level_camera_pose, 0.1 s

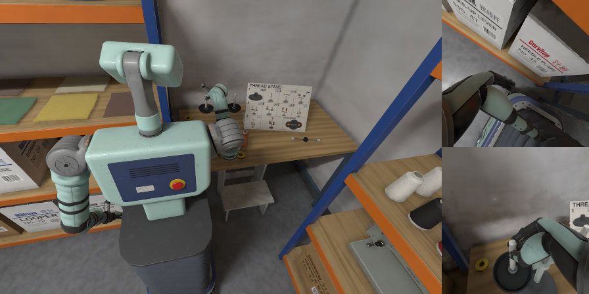R -50 638 1043, -61 72 34, 48 0 88, 3, tips 6 34 102, 18 48 105, 1 51 106. L -472 1152 568, 87 43 25, 49 -81 -32, 81, tips 13 10 103, 18 -89 104, 3 -89 105. Base. Camera 1657, 4 70 71, 100 -6 0
R487660511439572534548500588003t500500500i500500500m500500500 L382788392587543525549419468081t500500500i500500500m500500500 B500500500

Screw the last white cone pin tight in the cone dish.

R488660511439572534549500587000t514524489i499483492m504482490 L382788392587543525550419468081
